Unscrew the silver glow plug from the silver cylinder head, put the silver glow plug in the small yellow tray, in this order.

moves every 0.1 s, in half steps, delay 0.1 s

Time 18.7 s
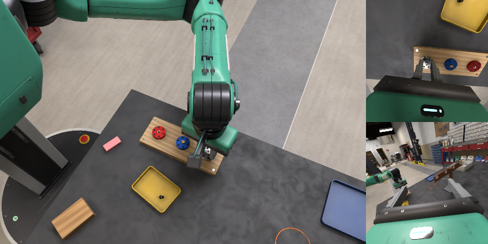C561 R473604225586510550550506413111e358662207 L509669325500600500418500557020e508633416

L500498500500608500500
L500498500500610500500e504486500
L499498502500610500500
L499498502500610500500
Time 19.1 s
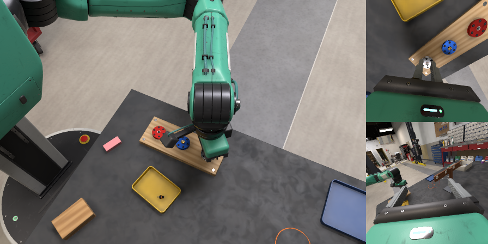C561 R473604225586510550550506413111e358663207 L510669325500600500495500600020e509630417

L497498501500608500500
L497498501500610500500e504484502
L499498502500610500500
L499498502500610500500
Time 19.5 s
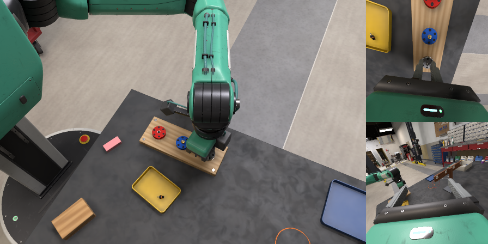C561 R473604225586510550550506413111e358662207 L510669325500600500571500571020e510627418

L499498502500610500500
L499498502500610500500
L498498499500608500500
L498498499500608500500e504486497
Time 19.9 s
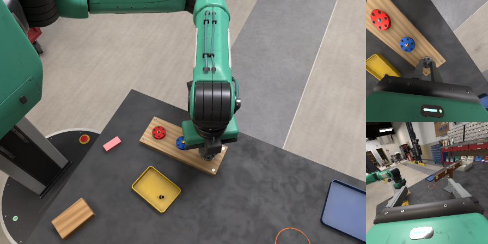C561 R473604225586510550550506413111e358662207 L510669325500600500600500505020e510626418

L499498502501608498500
L499498502501610498500
L497498501500610500500
L500498500500610500500
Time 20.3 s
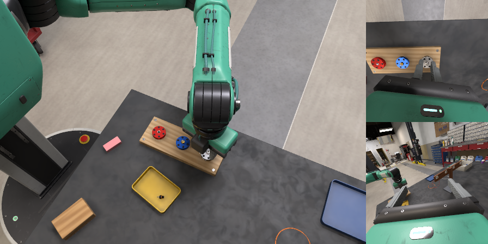C561 R473604225586510550550506413111e358662207 L510669325500600500564500423020e510623418

L499498502500610500500
L497498501500610500500e503488499
L497498501500610500500
L499498502500610500500
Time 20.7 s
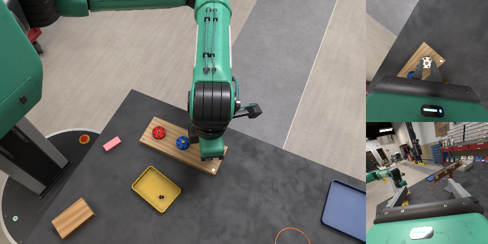C561 R473604225586510550550506413111e358662207 L510669325500600501486501401020e511621418

L500498500498610499500
L500498500498604499500
L497498501500580500500
L497498501500550500500
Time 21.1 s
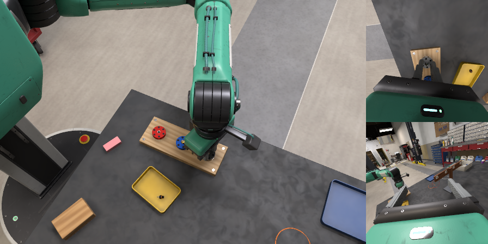C561 R473604225586510550550506413111e358662207 L510669325500600500423500436020e511621418

L499500502500524500500
hold
hold
hold
L497498501500490500480
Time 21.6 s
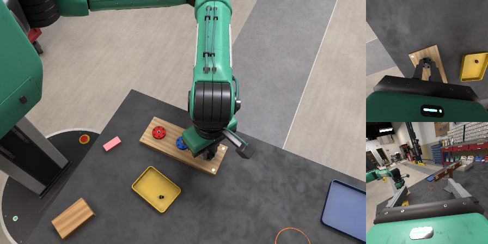C561 R473604225586510550550506413111e358662207 L510669325500600500416500445020e511621418

L497498501500474500500e502494496
L499498502500440500500
L497498501500408500500
L497498501500394500500
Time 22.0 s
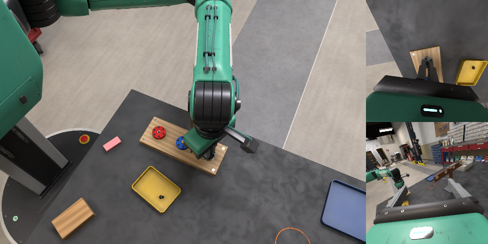C561 R473604225586510550550506413111e358662207 L510669325500600500439500421007e511621418

L497498501500390500500
L497498501500390500500
L497498501500390500500e500504496
L498498499500390500500
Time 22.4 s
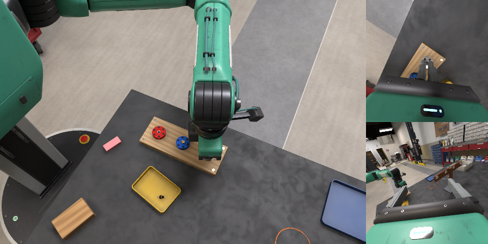C561 R473604225586510550550506413111e358662207 L510669325500600500517500401007e511622418

L498498499500388500500
L498498499500390500500
L498498499498390499500
L498498499498390499500e500506496
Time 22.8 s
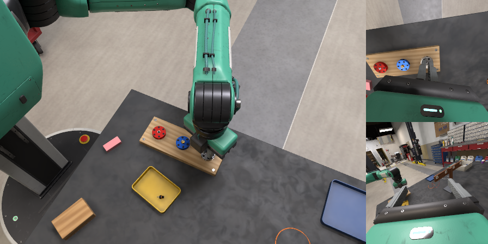C561 R473604225586510550550506413111e358662207 L510669325500600501585500447007e510625418

L498498499497392501500
L498498499499390502500
L498498499500390500500
L498498499500390500500
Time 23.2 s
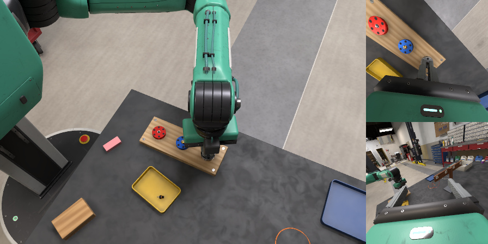C561 R473604225586510550550506413111e358663207 L510669325500600500599500517007e510626418

L498498499498390499500e499506497
L498498499498392499500
L498498499498390499500
L498498499499390502500
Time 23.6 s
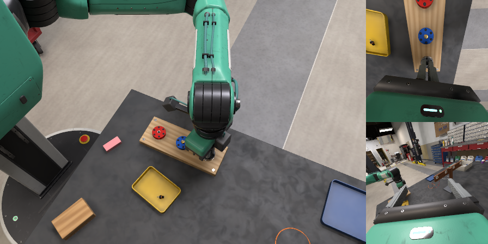C561 R473604225586510550550506413111e358663207 L510669325500600501545499589007e510628417

L500498500499390502500
L500498500498390499500e498508499
L500498500499392497500
L499498502500390500500
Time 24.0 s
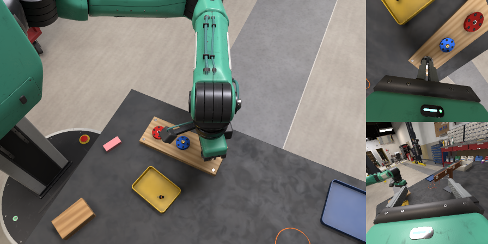C561 R473604225586510550550506413111e358663207 L510669325500600500474500597007e509630417

L499498502500394500500
L499498502500420500500
L499498502498450499500
R497498501 L499498502498476499500
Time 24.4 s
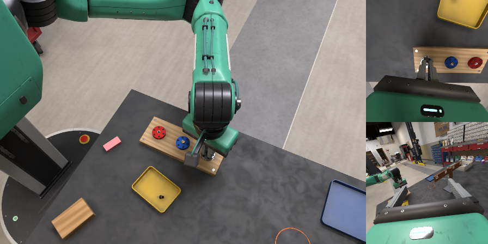C561 R473604225586510550550506413111e358663207 L510669325500600500416499554007e508633416

hold
hold
R499498502
L499498502500502500513
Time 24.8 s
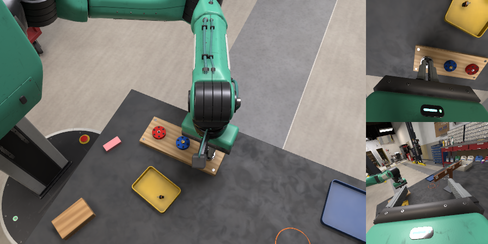C561 R473604225586510550550506413111e358663207 L510669325500600499411500545007e508634417

L499498502500510500500
L499498502500524500500e504488497
L497498501501558498500
L497498501500592500500
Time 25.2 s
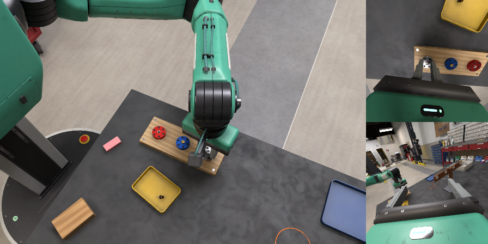C561 R473604225586510550550506413111e358662207 L510669325500600500423500564020e509632417

L497498501500608500500
L499498502500610500500
L499498502500610500500
L500498500500610500500e504486497
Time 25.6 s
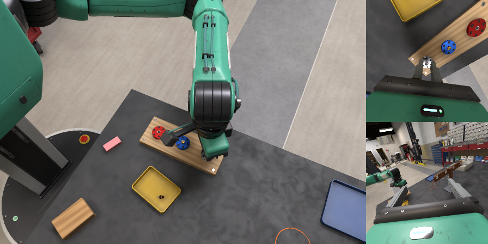C561 R473604225586510550550506413111e358662207 L510669325500600500495500600020e509630417

L498498499500610500500
L497498501500608500500
L499500502500610500500
L499498502500610500500
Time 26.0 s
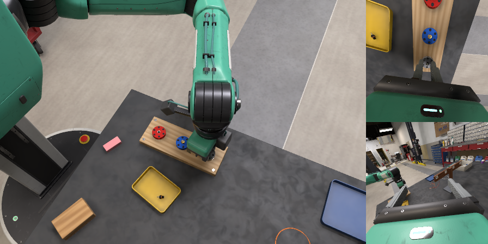C561 R473604225586510550550506413111e358662207 L510669325499600500570500571020e510628417

L499498502501610498500e504484500
L499498502498612499500
L497498501500610500500
L497498501500610500500
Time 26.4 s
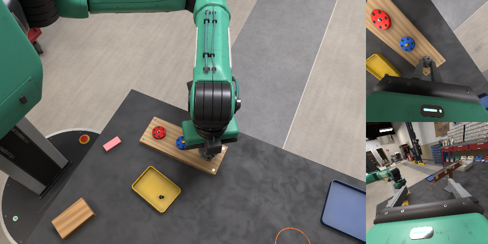C561 R473604225586510550550506413111e358663207 L510669325500600500600500496020e510625418

L498498499500610500500
L499498502500608500500
L499498502498610499500e502488501
L499498502498610499500
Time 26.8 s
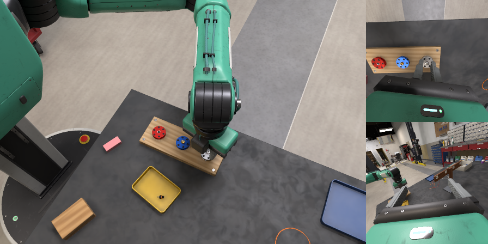C561 R473604225586510550550506413111e358662207 L510669325500600500563500423020e510623418

L497498501501608498500
L497498501501608498500
L500498500500610500500
L499498502500610500500e502490501
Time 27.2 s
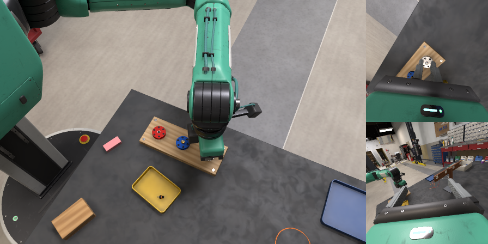C561 R473604225586510550550506413111e358662207 L510669325500600500486500401020e511622418

L497498501500610500500
L498498499500606500500
L500500500500580500500
L499498502498550499500
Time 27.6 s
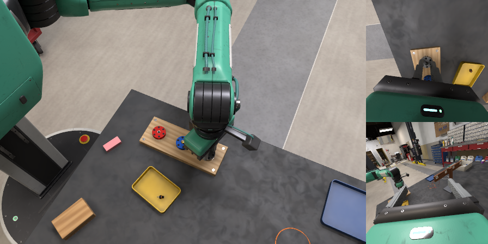C561 R473604225586510550550506413111e358662207 L510669325500600500423500437020e511620418

L499498502498524499500
hold
hold
L497498501500490500480
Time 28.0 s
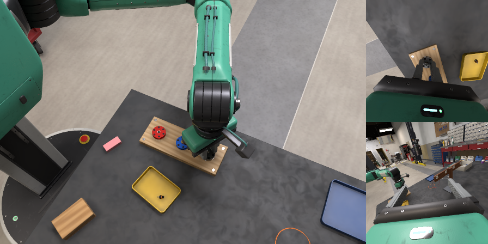C561 R473604225586510550550506413111e358662207 L510669325500600500416500445020e511620418

L497498501500474500500
L497498501500440500500e502496496
L497498501500408500500
L497498501499392502500
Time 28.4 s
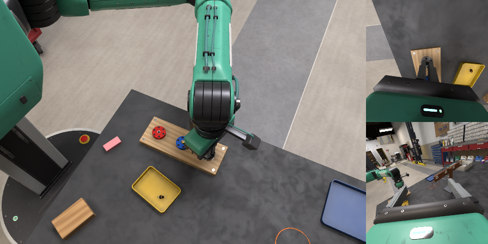C561 R473604225586510550550506413111e358663207 L510669325500600500439500421007e511620418

L497498501499390502500
L497498501500390500500
L497498501500390500500
L496498500500390500500e500506496
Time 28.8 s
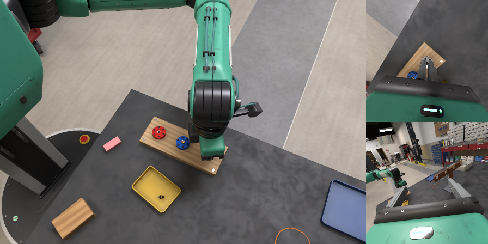C561 R473604225586510550550506413111e358663207 L510669325500600500517500401007e511622418

L496498500500390500500
L496498498499390502500
L496498498499392502500
L498498499499392502500e500506496
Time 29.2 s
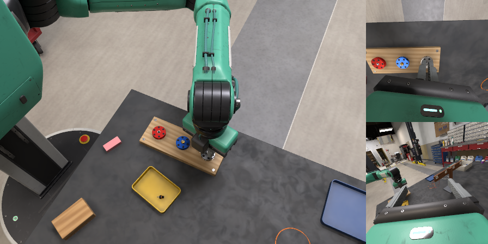C561 R473604225586510550550506413111e358662207 L510669326500600500590500456007e510624418

L498498499499390502500
L498498499500390500500
L498498499498390499500
L498498499498390499500
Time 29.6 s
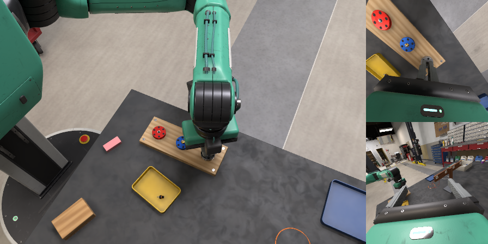C561 R473604225586510550550506413111e358662207 L510669326500600501597500526007e510625418

L498500499498390499500e499508497
L498500499500390500500
L498498499499390502500
L500500500497390501500
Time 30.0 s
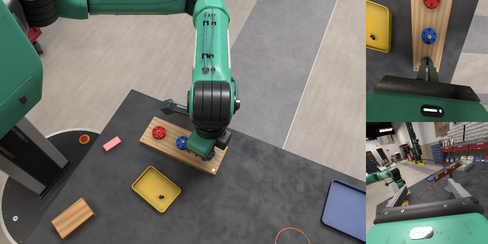C561 R473604225586510550550506413111e358663207 L510669325500600501535499594007e510628417

L500500500498392499500
L500500500500390500500e499508497
L500500500500390500500
L500500500498388499500
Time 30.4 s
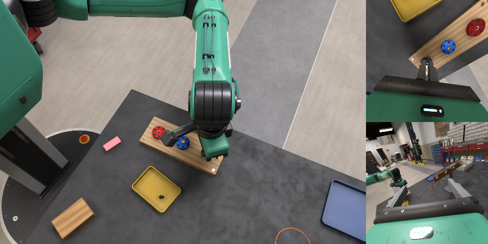C561 R473604225586510550550506413111e358663207 L510669325499600500464499593007e509630417

L499500502498396499500
L499500502500420500500
L499500502500452500500
L499500502500476500500
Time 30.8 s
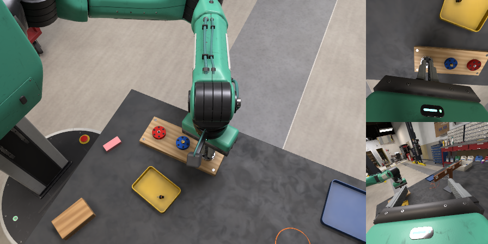C561 R473604225586510550550506413111e358663207 L510669325500600500412500548007e508633416

hold
hold
L499500502500510500513
L499500502500526500500e503490499
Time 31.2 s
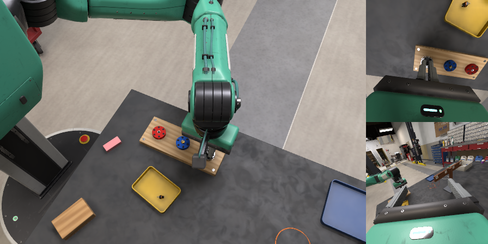C561 R473604225586510550550506413111e358663207 L510669325500600500411500546007e508633416

L499498502500560500500
L497496501500592500500
L497498501500606500500
L500498500500610500500
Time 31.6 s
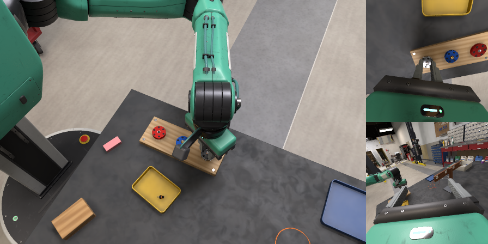C561 R473604225586510550550506413111e358663207 L510669325500600500455500589020e509631417

L500498500500610500500
L499498502498608499500e504482502
L499498502498610499500
L497498501500610500500
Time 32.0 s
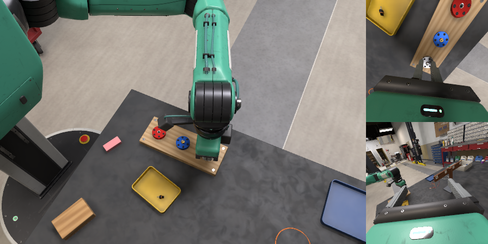C561 R473604225586510550550506413111e358662207 L510669325500600500525500597020e509629417

L497498501500610500500
L499498502500610500500
L499498502501610498500
L499498502501610498500e504486497
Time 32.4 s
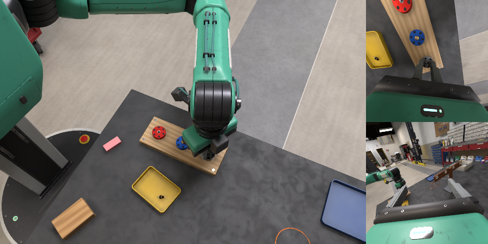C561 R473604225586510550550506413111e358662207 L510669325500600500589500545020e510627418

L497498501500608500500
L499498502500610500500
L499500502500610500500
L498498499500610500500
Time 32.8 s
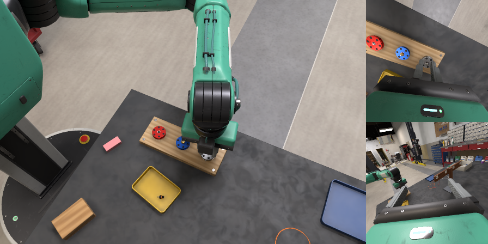C561 R473604225586510550550506413111e358662207 L510669325500600500589500455020e510624418

L498498499500610500500e503488499
L497498501500610500500
L499498502500610500500
L499498502498610499500
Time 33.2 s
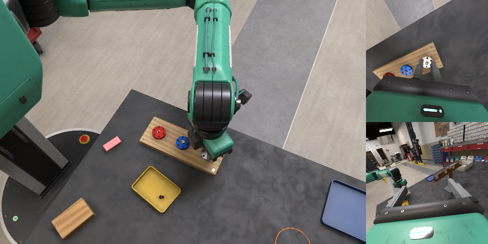C561 R473604225586510550550506413111e358662207 L510669325500600500527501404020e511622418

L499498502498610499500
L497498501500608500500
L498498499500610500500e504486497
L500498500500606500500
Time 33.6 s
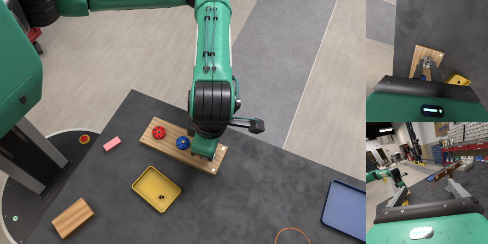C561 R473604225586510550550506413111e358662207 L510669325500600500447500415020e511620418

L499498502500580500500
L499498502498550499500
L499498502498522499500
hold
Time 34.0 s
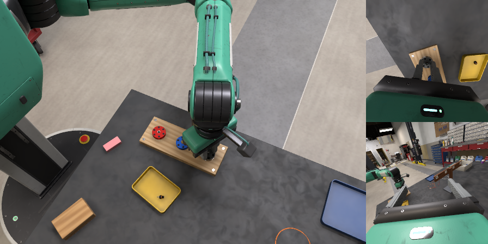C561 R473604225586510550550506413111e358662207 L510669325500600500417500444020e511620418

hold
L497498501500490500480
L497498501500476500500
L499498502500442500500
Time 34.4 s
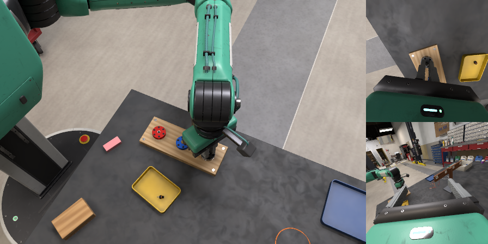C561 R473604225586510550550506413111e358662207 L510669325500600500422500438007e511620419

L497498501500408500500
L497498501500392500500
L497498501500390500500e500506496
L498498499500390500500
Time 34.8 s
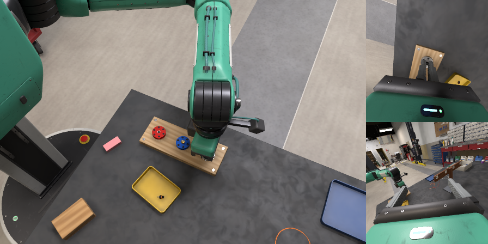C561 R473604225586510550550506413111e358662207 L510669325500600500486500401007e511621418

L498498499500390500500
L498498499500390500500
L497498501499392502500e500504496
L498498499499392502500
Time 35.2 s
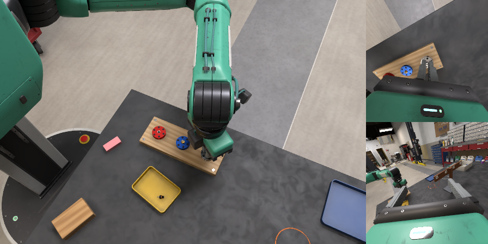C561 R473604225586510550550506413111e358662207 L510669325500600500564500423007e510623418

L498498499500390500500
L498498499500388500500
L498498499498390499500
L498498499498392499500e499506497
